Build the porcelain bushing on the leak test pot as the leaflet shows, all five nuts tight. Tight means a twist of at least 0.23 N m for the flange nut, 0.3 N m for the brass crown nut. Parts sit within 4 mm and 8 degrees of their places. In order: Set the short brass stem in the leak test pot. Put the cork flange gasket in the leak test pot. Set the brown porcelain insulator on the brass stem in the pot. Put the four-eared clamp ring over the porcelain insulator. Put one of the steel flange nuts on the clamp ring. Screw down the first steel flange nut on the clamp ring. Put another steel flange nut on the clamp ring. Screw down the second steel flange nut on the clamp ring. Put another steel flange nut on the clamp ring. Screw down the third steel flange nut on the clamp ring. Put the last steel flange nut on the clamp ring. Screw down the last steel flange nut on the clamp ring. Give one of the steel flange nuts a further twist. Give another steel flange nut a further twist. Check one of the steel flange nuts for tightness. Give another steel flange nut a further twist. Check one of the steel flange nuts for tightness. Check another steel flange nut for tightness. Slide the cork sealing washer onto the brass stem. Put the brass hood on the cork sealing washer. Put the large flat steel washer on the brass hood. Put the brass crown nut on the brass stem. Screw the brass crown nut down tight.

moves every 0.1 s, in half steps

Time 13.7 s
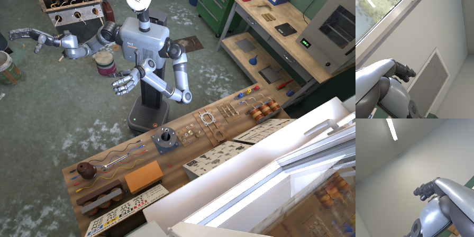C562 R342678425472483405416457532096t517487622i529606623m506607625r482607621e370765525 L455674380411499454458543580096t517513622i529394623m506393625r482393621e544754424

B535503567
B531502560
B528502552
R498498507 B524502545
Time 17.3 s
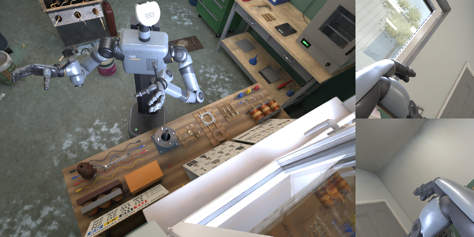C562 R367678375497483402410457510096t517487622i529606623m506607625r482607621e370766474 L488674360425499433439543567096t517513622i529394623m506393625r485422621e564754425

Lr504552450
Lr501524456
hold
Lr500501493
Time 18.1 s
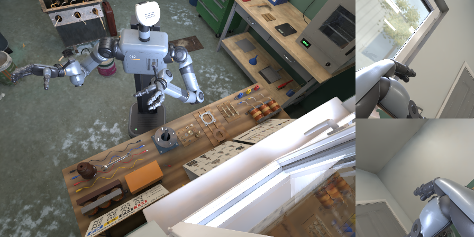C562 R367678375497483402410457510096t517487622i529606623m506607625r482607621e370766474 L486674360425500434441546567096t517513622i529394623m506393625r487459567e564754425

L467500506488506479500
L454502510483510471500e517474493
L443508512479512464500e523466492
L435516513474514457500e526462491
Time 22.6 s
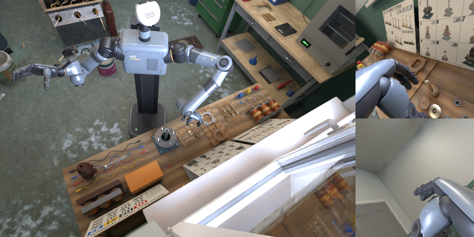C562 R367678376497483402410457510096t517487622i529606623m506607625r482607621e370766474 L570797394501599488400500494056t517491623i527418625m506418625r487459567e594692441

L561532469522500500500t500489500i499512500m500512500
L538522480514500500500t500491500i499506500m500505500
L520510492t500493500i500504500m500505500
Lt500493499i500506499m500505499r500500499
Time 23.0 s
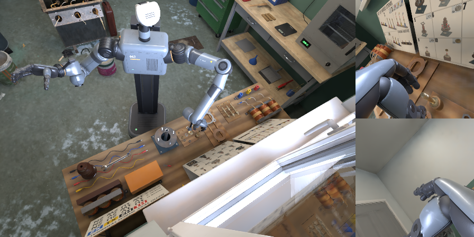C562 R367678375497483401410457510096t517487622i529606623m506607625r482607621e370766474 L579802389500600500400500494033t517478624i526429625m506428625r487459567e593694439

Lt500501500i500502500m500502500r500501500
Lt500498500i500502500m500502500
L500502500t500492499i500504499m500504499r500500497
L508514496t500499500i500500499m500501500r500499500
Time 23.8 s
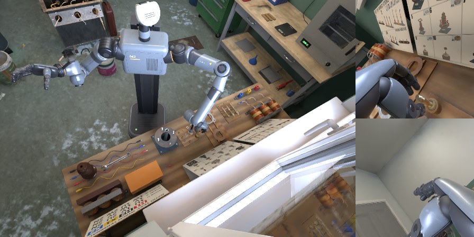C562 R367678375497483402410457510096t517487622i529606623m506607625r482607621e370766474 L582809388500600500400500494027t517475623i525432624m506432624r487460567e593698437

L500526500
L499514502
hold
hold
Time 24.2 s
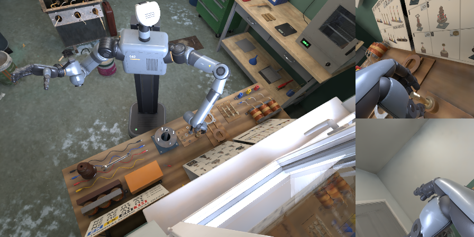C562 R367678375497483402410457510096t517487622i529606623m506607625r482607621e370766474 L582812389500600500400500494027t517475623i525431624m506432624r487460567e592700435

L501500498500500503500t500499500i500501500
L501500498t500496500m500501500r500500499
Lt500498500m500502500r500501500
Lt500496500i500504500m500504500r500500501
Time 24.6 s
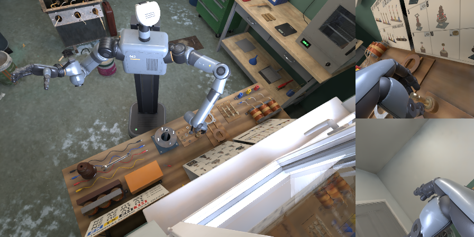C562 R367678375497483402410457510096t517487622i529606623m506607625r482607621e370766474 L582812388499600500400499494024t517473623i525432624m506433624r487460566e592700435

Lt500497500m500504500r500500501
Lt500497500i500504500m500504500
Lt500497500i500504500m500504500
Lt500497500i500504500m500504500
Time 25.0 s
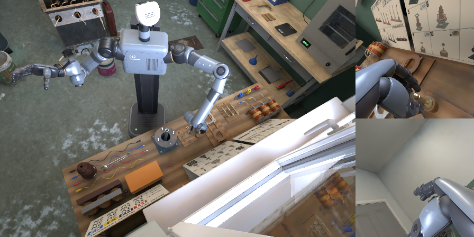C562 R367678375497483402410457510096t517487622i529606623m506607625r482607621e370766474 L582812388499600500400499494016t517469623i525437625m506438624r487460567e592700435

Lt500497500i500504500m500505500
Lt500497500i500505500m500505500
Lt500497500i500505500m500505500
Lt500497500i500505500m500505500
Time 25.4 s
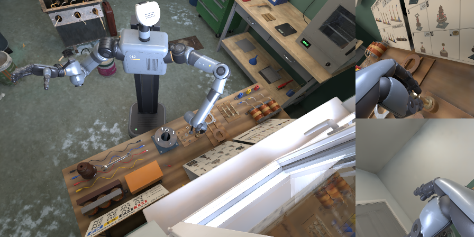C562 R367678375497483402410457510096t517487622i529606623m506607625r482607621e370766474 L582812388499600500400499494007t517466623i524442625m506443624r487460567e592699435

Lt500501500m500505500
Lt500499500i500501500m500500499r500500499
Lt500494499i500503499m500500499r500500498
Lt501491498m500500499r500500497
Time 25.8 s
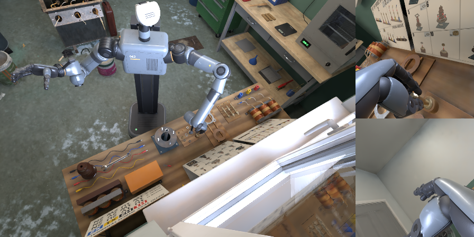C562 R367678375497483402410457510096t517487622i529606623m506607625r482607621e370766474 L582812388499600500400499494005t517466624i524444625m506446624r487460566e592699435

Li500505498m500503499r500500497
Lt501493498r500500497
Lr500500497
Lr500500497
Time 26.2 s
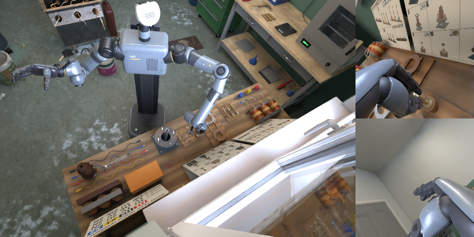C562 R367678375497483402410457510096t517487622i529606623m506607625r482607621e370766474 L582812388499600500400499494003t517464623i524444625m506446624r487460562e592699435

L500498500r500500497
L500486500
L500472500t501493498r500499497e501482508
L500462500
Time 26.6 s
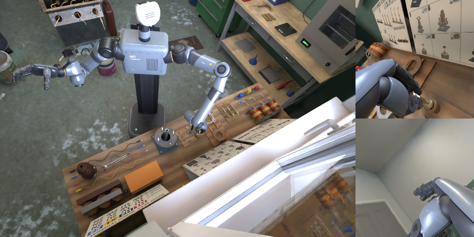C562 R367678375497483402410457510096t517487622i529606623m506607625r482607621e370766474 L582808388499600500400499494003t517464623i524444625m506446624r487459559e592698436

L499456502
L497440500t501491497i500506498m500503499r500499499
L488426499t501490497
L461424500500502500500i499507498m500504499r500499499
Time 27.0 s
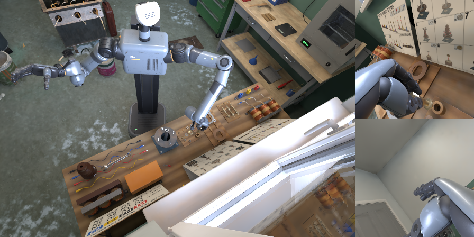C562 R367678375497483402410457510096t517487622i529606623m506607625r482607621e370766474 L580795388499600500400499494002t517464623i524444625m506446624r487458557e595692443

L434430500r500499499
L418436499500502500500
L413442498501502498500e477478470
L412446497e472474463
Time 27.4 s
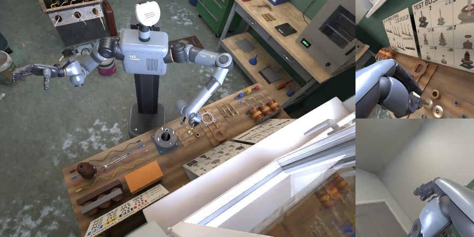C562 R367678375497483402410457510096t517487622i529606623m506607625r482607621e370766474 L563781388500600500400500496002t517464623i524444625m506447624r486457556e592687440

L413446498502502501500
L412446500502504501500
L412446500
L412446500500502500500
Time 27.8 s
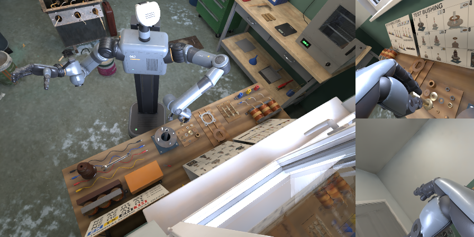C562 R367678375497483402410457510096t517487622i529606623m506607625r482607621e370766473 L543769388499600500400499498002t517464623i524444625m506447624r486457556e585683432

L411446499500502500500
L412446497500504500500
L416448495e446476462
L432464479
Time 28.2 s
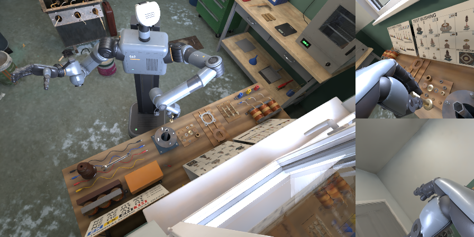C562 R367678375497483402410457510096t517487622i529606623m506607625r482607621e370766473 L525758387500600500400500500002t517464623i524444625m506447624r486457556e574678423

L451482461
L476500457502502501500
L493508461
L502506477
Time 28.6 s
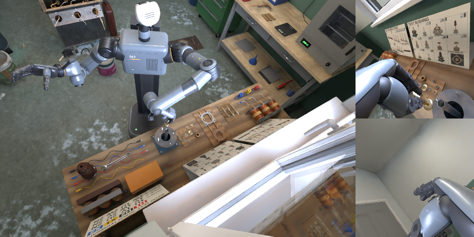C562 R367678375497483401410457510096t517487622i529606623m506607625r482607621e370766474 L520758379499600501400499501002t517464623i524444625m506447624r486457556e566679418

hold
hold
hold
L500508493497500498500
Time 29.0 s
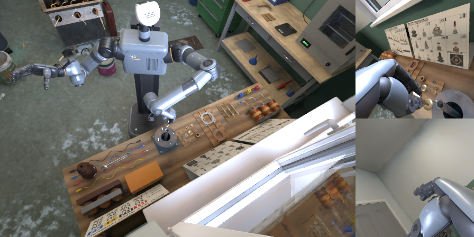C562 R367678375497483402410457510096t517487622i529606623m506607625r482607621e370766474 L520758378499600500400499501002t517464623i524444625m506447624r486457556e566679417

L500520486495498494500
L499526484495498494500
L499526487
L499524494498500499500
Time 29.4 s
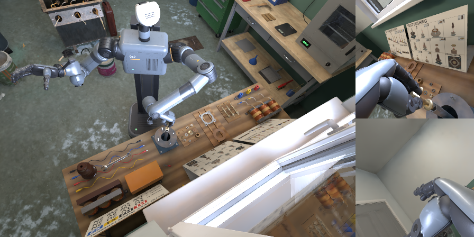C562 R366678375497483401410457510096t517487622i529606623m506607625r482607621e370766474 L520764375503600497400503500002t517464623i524444625m506447624r486457556e563681415

L501520498
L502512501
hold
hold
hold
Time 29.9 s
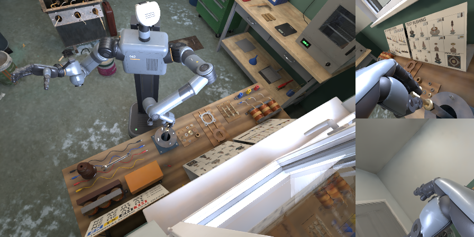C562 R367678375497483402410457510096t517487622i529606623m506607625r482607621e370766474 L520766375503600497400503500002t517464623i524444625m506447624r486457556e563683414

L500502500t503490497m500503498
L500506500501500498500
L501510498
L501510498
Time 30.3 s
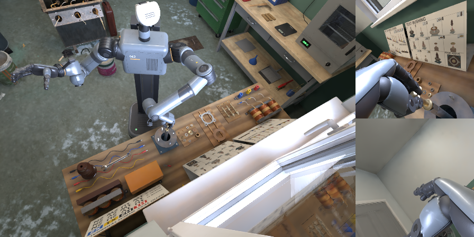C562 R367678375497483402410457510096t517487622i529606623m506607625r482607621e370766474 L520767375504600497400504500002t518464623i524444625m506448624r486457556e562684413

L502510501
L502510501
L500512500t501490497i499508497m500501499
L500510500
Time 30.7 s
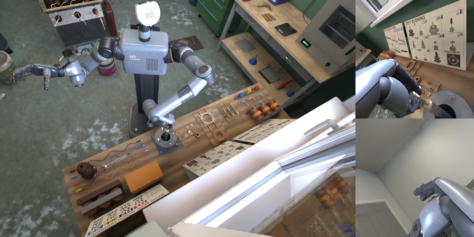C562 R367678375497483402410457510096t517487622i529606623m506607625r482607621e370766474 L520770375504600497400504500001t518464623i524444625m506448623r486457556e562685413

L500500500
hold
hold
hold
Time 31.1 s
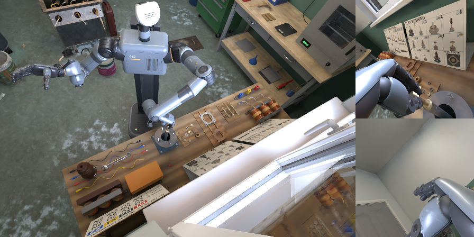C562 R367678375497483402410457510096t517487622i529606623m506607625r482607621e370766474 L520769375504600497400504500002t517464623i524444625m506447624r486457556e562685413

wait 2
Lt502491497m500502500
Lt501496499i500503499m500501500
Lt500501500i500499500m500500499
Lm500499500
Lt500501500i500499500m500498500
Lt500502500i500498500m500497500
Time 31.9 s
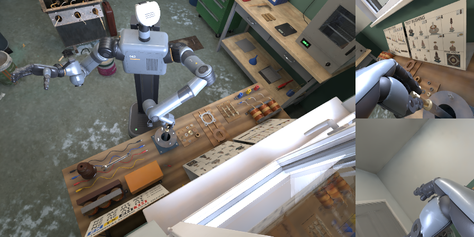C562 R367678375497483402410457510096t517487622i529606623m506607625r482607621e370766474 L520769375504600497400504500005t517466624i524443625m506446624r486457556e562685413

Lt500503500i500497500m500496500
Lt500510500i501488500m500487501r500501504
Li501491500m500489501r500502506
Lt500505500r500502507
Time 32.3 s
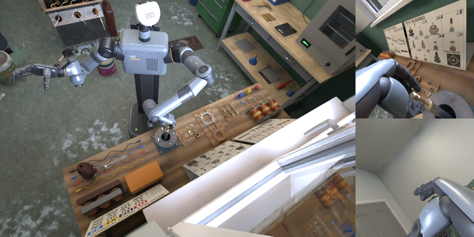C562 R367678375497483402410457510096t517487622i529606623m506607625r482607621e370766474 L520770375504600497400504500023t517473624i525433625m506435624r487458560e562685413

Lt499500500i500499499r500501505
Lt500499500r500500504
Lt500499500r500500503
L499492502t500501500i500499500m500499500
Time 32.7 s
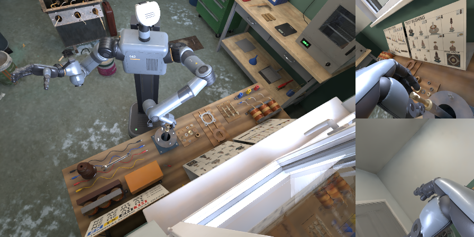C562 R367678375497483402410457510096t517487622i529606623m506607625r482607621e370766474 L520770375504600497400504500025t517474624i525433624m506433625r487459566e562685413

L499482502
L502466504t500505500i500496500m500495500
L508450506t500501500i500499500m500499500
L521452515t500505500i500495500m500494500
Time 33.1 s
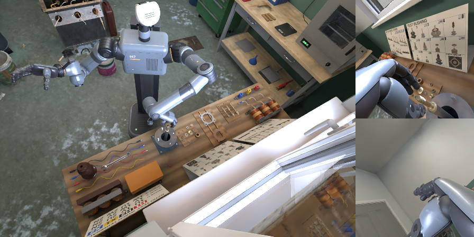C562 R367678375497483402410457510096t517487622i529606623m506607625r482607621e370766474 L521763376504600497400504500030t517477624i526430624m506430625r487460567e564681415

L539466525t500502500i500497500m500497500
L545482526t500506500i501494500m500494500
L535488520t500505500i500495500m500495500
L519494511
